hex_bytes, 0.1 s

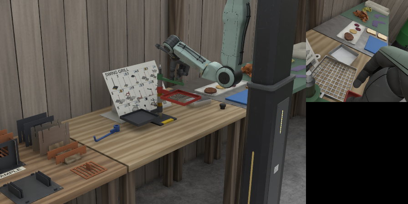R 124 634 2211, -19 97 18, 70 0 72, 11, tips 20 35 149, 21 78 150, 8 53 89, -13 49 79. Base. Camera 887, 0 33 94, 100 0 0

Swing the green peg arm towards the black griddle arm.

7DE79F807800800800E60800800800800800800800800800800800800800800800
